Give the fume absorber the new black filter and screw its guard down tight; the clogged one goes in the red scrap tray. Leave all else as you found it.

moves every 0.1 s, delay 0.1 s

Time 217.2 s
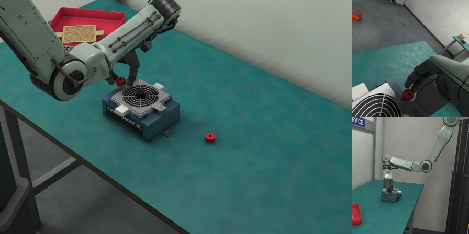C539 R459722567500600500405500532032t520530649i531582651m508581650r487548580e433670498

R500500499500508500500t500505500i500495499m500495500
R500500499500515500500t500506498i499495498m500498499
R500501499500527500500t501514496i498491497m500495498r500500497
R500500499500537500500t503519493i498489496m499492496r500500496
R499500500501541500500t503520494i498488497
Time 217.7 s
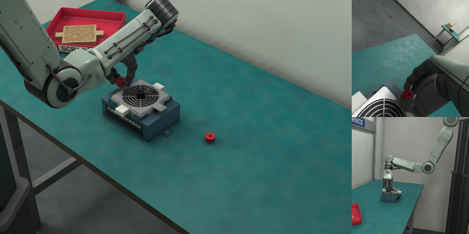C539 R459722567500600499416501555020t519537648i531575650m508576649r487548579e429672492

R499500500501542500500t504521493i498487496m499490496r500500496
R499499500501540500500t504525491i498485495m500490496
R499499500500539499500t505526491r500500497
R499499500500536499500i497485495m500489496r500501497
R499499500501534499500t505525492r500501497
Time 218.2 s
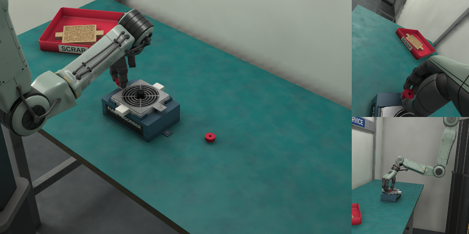C539 R459722567500600499478501598017t518538648i532574650m508575649r487548573e413677476

R499499501501532499500t505522492i497487496m499490496r500501497
R500499501500529499500t505521493i498488496m499492496r500501497
R500499501500527500500t505519494i498489497m500493497
R500500501500527500500t504517495i498490497m500494498r500501498
R499499501500527499500r500502499
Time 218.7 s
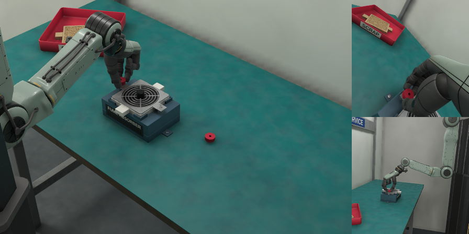C539 R459722567500600500536500593018t519537648i532574650m508574649r487550569e405678466

R499499501500527499500t504516495
R500500501500528500500i498491497m500494498
R500500501500528500500t504515496m500495498
R499500501500529500500
R499500501500530500500t504516496
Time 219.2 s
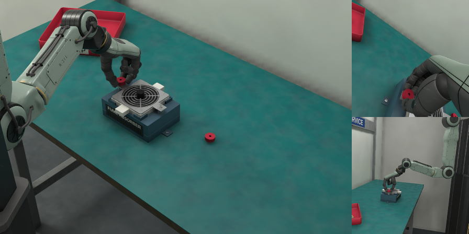C539 R459722567500600500578500562018t519537648i531574650m508574649r487552568e405678466

R500500501499532500500
R500500501499535500500
R500500501499538500500
R500500501499540501500
R500500501499542501500
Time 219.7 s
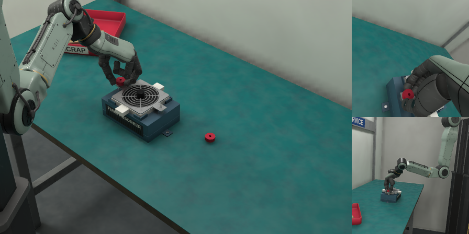C539 R459722567501600501600499503018t519537648i531574650m508575649r487552568e409677478

R500500501499542501500t504514496
R500499501498528501500
R500499501498511501500
hold
hold
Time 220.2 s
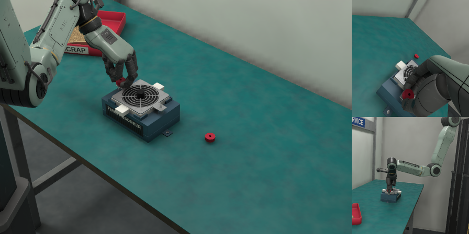C539 R459722567501600500586500450018t519537648i531574650m508575649r487552568e412674495

Rt503509498i499495499m500497499
R500500501t500502500i500499500m500499500
R500500501500499500500t500499500i500501500m500501500
R500500500500497500500
R500500500500492500500t501499500i500501500m500501500
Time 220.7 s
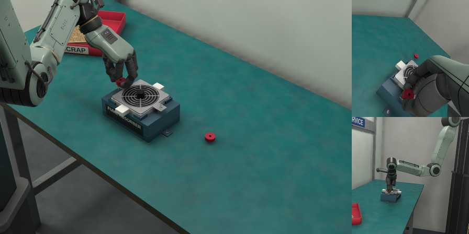C539 R459722567500600500586500450020t518536649i531575651m508576650r487552568e412674495

R500500500500485500500m500501500
R500500500500474500500t500496500i500504500m500505500
R500501499500463500500t501495500i500506500m500506500r500498505
R499500498500459500500m500506500r500497508
R499500498500460500500t501498500i499502500m500502500r500497508
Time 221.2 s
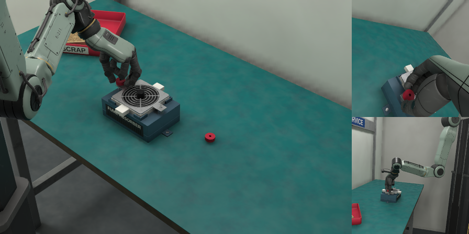C539 R459722568500600500598500479026t519533649i531578650m508579650r487552568e410677484

R500500499500463500500m500499500r500499506
R500501499501466500500t500501500r500500504
R500501500501468500500r500500503
R500500499501470500500
R500500499501472500500
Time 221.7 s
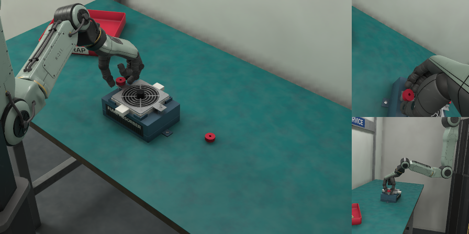C539 R459722567500600499585500553032t519531649i530581650m508581650r487549578e406678468

R500500499501472500500r500500501
R500501499500473500500
R501501500500473500500
R501500500500473500500
R501500499500472500500
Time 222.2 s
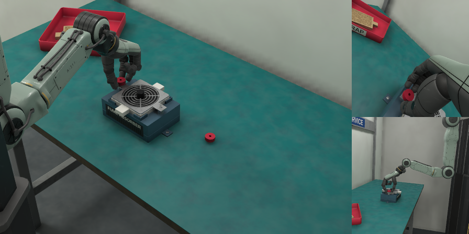C539 R459722567501600500546500589031t519531649i530581650m508581650r487549580e405678465

R501500499500471501500
R501500500500470501500
R500500500499468500500
R500500500499466500500
R501500501500462500500
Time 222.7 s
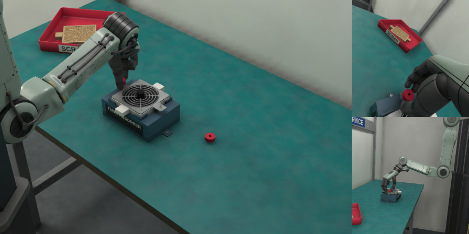C539 R459722567500600500491500600031t519531649i530581650m508581650r487549580e410678473

R501500501500459500500
R501500500499458500500
R501500500498458501500
R501500500498458501500
R500500501499460500500
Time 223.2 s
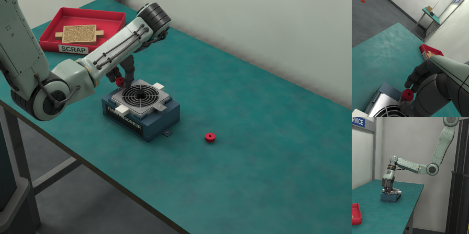C539 R459722567501600501425500566031t519531649i530581650m508581650r487549580e426674489

R500500501499474500500
R500499500499490500500
hold
hold
R499500500499502500500t500502500i500497500m500499500
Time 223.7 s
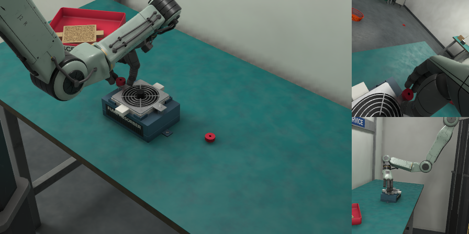C539 R459722567500600500405500532031t519531649i530581650m508581650r487549580e433670498

R499501500499503500500t500505500i500493500m500495500
R500501500500507500500t500505500
R500500500500514500500t500505500i500495499m500495500
R500500499500526500500t500501500m501500500
R500500499500536500500t501512497i499492498m500496498r500500498
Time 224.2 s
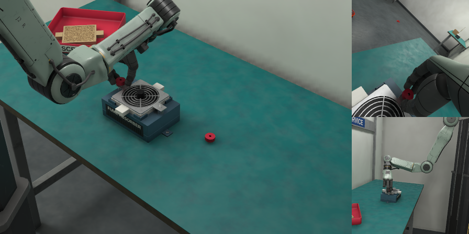C539 R459722567500600500408500540023t519535649i531576651m508577650r487549580e431671495

R499500499501541500500t503522493i498487496m500491496r500500496
R499500500501542499500t504529489i498484495m499486494
R500499500501541499500t504526490i498486495m499489495r500500496
R500499500501539500500t504524492m499489496r500500497
R499499500500536500500t503522493i497487496r500500497
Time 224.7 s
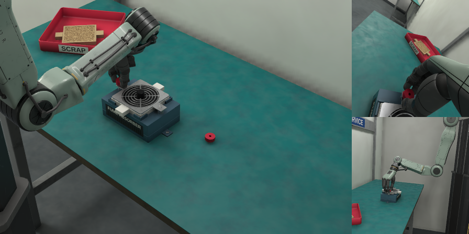C539 R459722567500600499463501593017t519538648i532574650m508575649r487549576e417677479

R499499500500534499500t503521493m500490496r500500497
R500499500500532499500t503518495i498489497m500492497r500501497
R500499500500529499500t503516495i498490497m500493497r500501497
R500499500501528499500t503515496m500494498r500501497
R500499500501527500500t503514496i498491497m500495498r500501497
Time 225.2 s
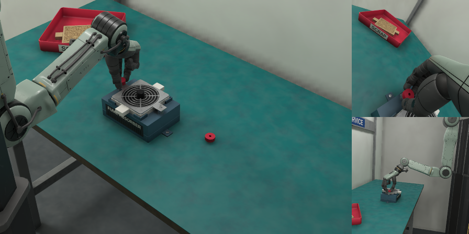C539 R459722567500600499526501597018t519537648i531574650m508575649r487549571e406678468

R500499500500527500500t502513496i499492497
R499500500500527500500t502512496r500501498
R499499500500528500500t502512497i499492498m500495498r500501499
R500499500500528500500t503514496i498491498m500494498
R500499500500529500500t503518495i498489497m499492497
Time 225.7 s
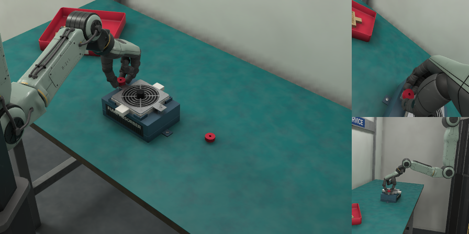C539 R459722567500600500571500571018t519537648i531574650m508575649r487551567e405678465

R499499500499530500500
R499500501499532500500t503517495i498490496m499493497
R500500501500534500500t503514496i498491497m500494498
R500499500500537500500
R500499501499540500500t503515496
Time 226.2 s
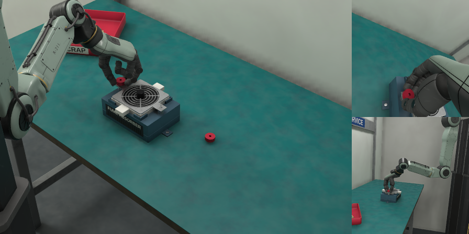C539 R459722567500600500598500519018t519537648i531574650m507575649r487551567e408678474

R500500501499542501500
R500500501499542501500t502514496
R500499501499530501500
hold
R500499500500502500500
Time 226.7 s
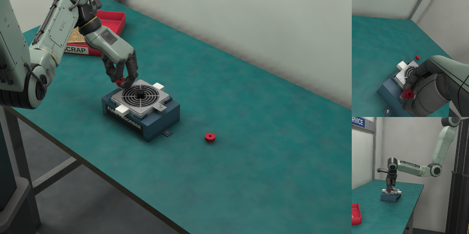C539 R459722567501600500587499450018t519537648i531574650m508575650r487551567e412674495

R500499500500500500500
Rt503510497i498493498m500496498
Rt503508498i499494498m500497498
Rt501504499i499497499m500499499
R500500500500499501500t500501500i501500500m500499500
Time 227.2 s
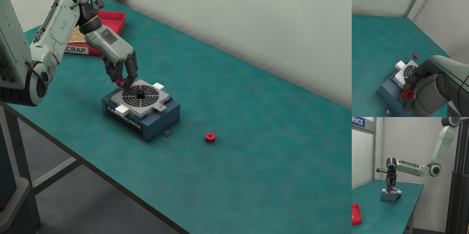C539 R459722567501600500586499449019t519537648i531574650m508575650r487551567e412674496

Rt500499500i500501500m500500501
R500499500500499500500m500501500
R500500500500494500500t500499500i500501500
R499500500500488500500t500499500i500502500m500502500
R499500499500477500500t500495500i500506500m500506500r500499502
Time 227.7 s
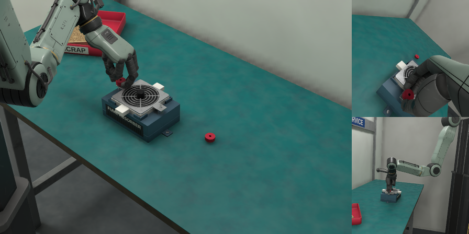C539 R459722567500600500587500451022t519535649i531576650m508576650r487551567e412674495

R500500499500465500500m500506500r500498506
R500500499501460500500t500497500r500499507
R500500499501460500500m500501500r500499507
R500500499501462500500m500499500r500499506
R500500499501465500500i499500499r500499505
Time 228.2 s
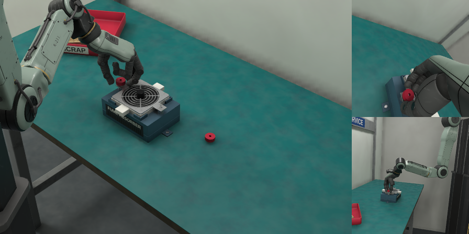C539 R458722567500600499599500512032t519531649i531582650m508583650r487550574e409678477

R500500499501467500500
R500500499501469500500r500500502
R500500499501471500500
R501500500500472500500
R501501500500473500500
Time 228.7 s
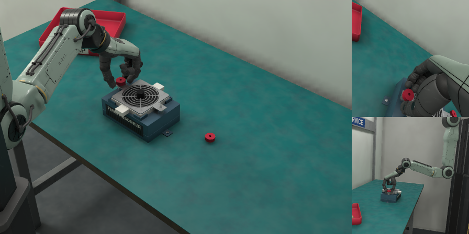C539 R458722567500600500573500568032t519531649i530582650m508582650r487549580e405678465

R500500500501473500500
R500500499501473500500
R501500499500472500500
R501501500500472500500
R501500501500471500500
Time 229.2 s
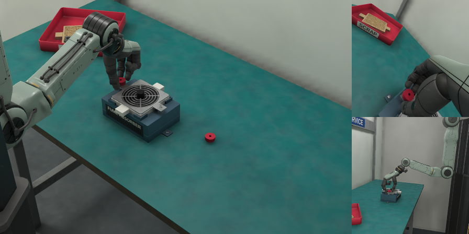C539 R459722567500600500535500594032t519531649i530582650m508582650r487549580e406678467

R501500500499468500500
R501500500499466500500
R500500500500464501500
R500500500500460501500
R501500500499458500500
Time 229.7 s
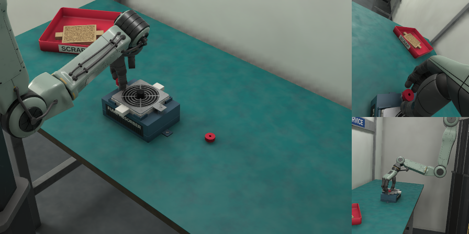C539 R459722567501600500469500595032t519531649i530582650m508582650r487549580e415677477

R501500500499458500500
R501500501499458501500
R501500501498458501500
R500499500498469500500
R499499500499486500500
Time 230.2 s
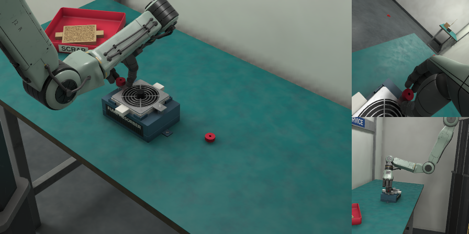C539 R459722567500600501410500544032t519531649i530582650m508582650r487549580e431671495

hold
hold
Ri500501500
R500501500500501500500t501504500i500498500m500496500
R500501501500503500500t501505500i500495500m500495500
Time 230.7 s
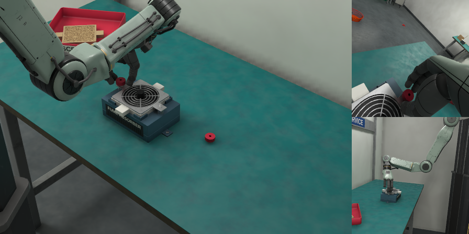C539 R459722567500600500405500532032t519531649i530582650m508582650r487549580e433670498

R500500500499507500500i500492500
R500499499500514500500t500504500i500496500m500495500
R500500499500526500500t500504500i500496500
R500500499500536500500t500506498i500498499m500498499
R499500499500541499500t502519494i499491497m500492496r500500497
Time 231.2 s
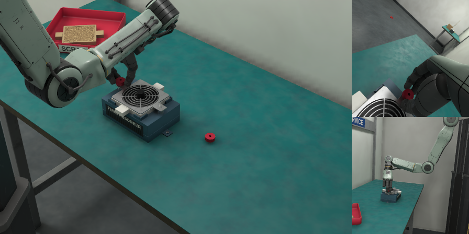C539 R459722567500600499416500554021t519536649i531576650m508576650r487549580e430672493

R499500499501542499500t504531488i498485495m499486493r500500496
R499500500501541499500
R499500500501539500500t505531488i497484495m499485493r500500497
R499499500501537499500t505530489i497485495m500485494r500500497
R499499501500534499500t505528489i497486495m500486494r500500497
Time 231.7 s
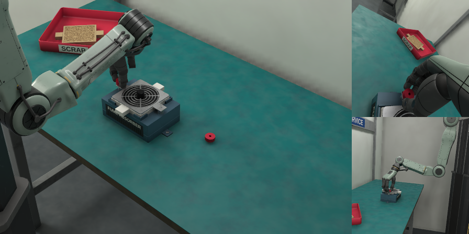C539 R459722567500600499470501595017t519538648i531575649m507574649r487549576e414677476

R499499501500532499500t504525491i498487496m500487495r500500497
R500499500500529499500t504523492i498488496m500489495r500501497
R500499500500528499500t504521493i498489497m500490496r500501497
R499500501500527499500t503520494i498490497m500491496r500501497
R499500501501527499500t503518494r500501497
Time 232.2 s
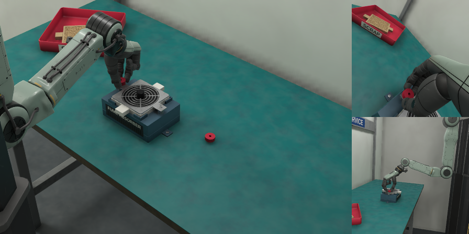C539 R459722567500600499536501593017t520538648i531575650m508574649r487549571e405678467

R500500501501527500500m500492497
R500500501500527500500t503517495i499491497r500502498
R499500501499528500500t503518495
R499500501499529500500t503520494i498490497m500491497
R500500501500530500500
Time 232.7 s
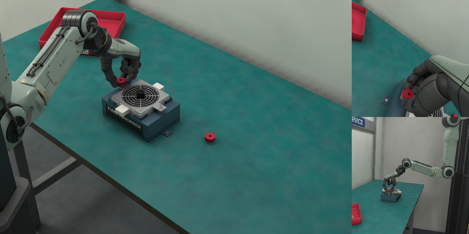C539 R459722567500600500574500567018t520538648i531575650m508574649r487551567e405678466

R500500501500532500500
R499500501499534500500t503519494i499491497m499492496
R500500501499538500500t503518494
R500500501499541500500t503517495
R500500501499542500500t503518494
